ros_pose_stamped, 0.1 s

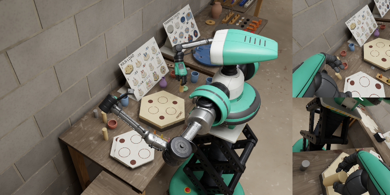R 357 -159 181, 0 -1 -100, -72 70 0, 21, tips 16 27 124, 24 62 125, 6 63 125, -10 42 56, -22 42 51. L 376 427 388, -18 -29 -94, -87 50 1, 56, tips 15 -12 124, 24 -83 125, 6 -82 125, -10 -40 66, -22 -39 59. Base. Camera -245 1083 1322, 43 -59 -68, -82 -58 -1
right_pose: {position: {x: 0.3566, y: -0.1595, z: 0.1807}, orientation: {x: 0.389, y: -0.921, z: 0.003, w: 0.003}}
right_gripper: {position: 0.0206}
right_thumb: {thumb_x: 0.0158, thumb_y: 0.0272, thumb_z: 0.1244}
right_index: {index_x: 0.0236, index_y: 0.0625, index_z: 0.1253}
right_middle: {middle_x: 0.0058, middle_y: 0.0631, middle_z: 0.1255}
right_ring: {ring_x: -0.0104, ring_y: 0.0425, ring_z: 0.0559}
right_little: {little_x: -0.0219, little_y: 0.0420, little_z: 0.0508}
left_pose: {position: {x: 0.3762, y: 0.4271, z: 0.3881}, orientation: {x: 0.494, y: -0.852, z: 0.081, w: 0.153}}
left_gripper: {position: 0.0555}
left_thumb: {thumb_x: 0.0152, thumb_y: -0.0117, thumb_z: 0.1243}
left_index: {index_x: 0.0238, index_y: -0.0826, index_z: 0.1254}
left_middle: {middle_x: 0.0062, middle_y: -0.0818, middle_z: 0.1254}
left_ring: {ring_x: -0.0102, ring_y: -0.0403, ring_z: 0.0663}
left_little: {little_x: -0.0218, little_y: -0.0395, little_z: 0.0593}
base: {forward: 0.0000, left: 0.0000, turn_left: 0.000}

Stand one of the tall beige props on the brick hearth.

right_pose: {position: {x: 0.3544, y: -0.1014, z: 0.1753}, orientation: {x: 0.388, y: -0.922, z: 0.000, w: 0.000}}
right_gripper: {position: 0.0058}
right_thumb: {thumb_x: 0.0167, thumb_y: 0.0412, thumb_z: 0.1209}
right_index: {index_x: 0.0226, index_y: 0.0561, index_z: 0.1236}
right_middle: {middle_x: 0.0056, middle_y: 0.0554, middle_z: 0.1224}
right_ring: {ring_x: -0.0106, ring_y: 0.0427, ring_z: 0.0556}
right_little: {little_x: -0.0212, little_y: 0.0412, little_z: 0.0515}
left_pose: {position: {x: 0.3760, y: 0.4271, z: 0.3881}, orientation: {x: 0.494, y: -0.852, z: 0.081, w: 0.153}}
left_gripper: {position: 0.0559}
left_thumb: {thumb_x: 0.0153, thumb_y: -0.0114, thumb_z: 0.1244}
left_index: {index_x: 0.0238, index_y: -0.0827, index_z: 0.1254}
left_middle: {middle_x: 0.0060, middle_y: -0.0820, middle_z: 0.1253}
left_ring: {ring_x: -0.0102, ring_y: -0.0403, ring_z: 0.0665}
left_little: {little_x: -0.0214, little_y: -0.0390, little_z: 0.0593}
